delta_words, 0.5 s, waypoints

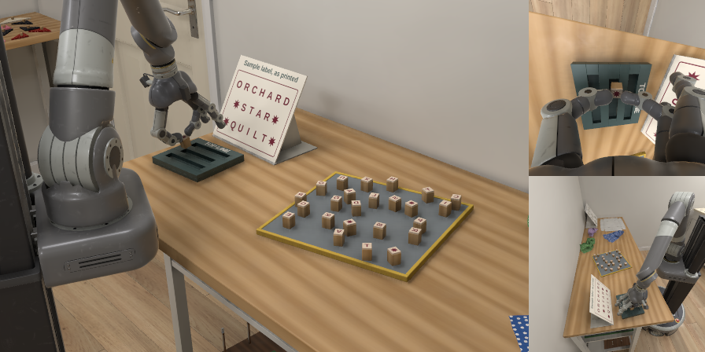R -234 690 1667, 13 98 13, 70 -19 69, 12, tips 0 -19 158, 30 96 176, 0 16 160, -30 96 176. Base. Camera 748, -2 44 90, 100 5 0

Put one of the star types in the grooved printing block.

R left 2 down 13 near 2 tipaway 1 tipright 1 close 12t500505498i500500500m500493497r500500500 B500500500
